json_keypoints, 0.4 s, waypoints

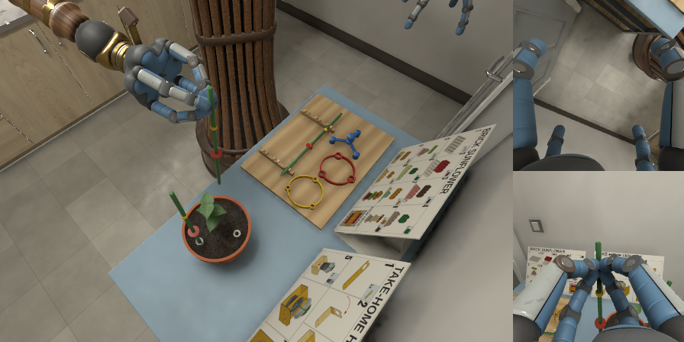R 742 -171 469, 72 70 -4, 47 -53 -71, 3, tips 0 -10 177, 12 1 177, 1 12 177, -11 -1 177. L 331 602 295, 0 -1 -100, 37 -93 1, 195, tips 0 110 179, 110 0 179, 0 -110 179, -110 0 179. Base. Camera 1127 -158 859, -50 10 -86, 21 98 0
{"right": {"points": [655.8, -254.2, 474.1, 736.5, -164.6, 477.2, 747.3, -176.8, 461.0], "thumb": [0.0, -10.4, 177.0], "index": [12.1, 1.0, 177.0], "middle": [1.4, 12.1, 176.8], "ring": [-10.9, -0.7, 176.6]}, "left": {"points": [330.9, 602.8, 414.8, 370.6, 501.7, 295.6, 291.5, 702.1, 294.0], "thumb": [0.0, 109.8, 178.8], "index": [109.8, 0.0, 178.8], "middle": [0.0, -109.8, 178.8], "ring": [-109.8, 0.0, 178.8]}, "base": [0.0, 0.0, 0.000]}

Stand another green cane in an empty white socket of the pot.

{"right": {"points": [688.4, -292.7, 462.7, 774.8, -209.5, 472.8, 784.3, -220.0, 458.7], "thumb": [1.0, -2.4, 173.0], "index": [-2.9, -7.0, 167.0], "middle": [-7.7, -1.9, 167.8], "ring": [12.1, 2.3, 159.6]}, "left": {"points": [331.0, 602.3, 414.8, 370.7, 501.3, 295.6, 291.6, 701.6, 294.0]}, "base": [-0.1, 0.1, 0.000]}
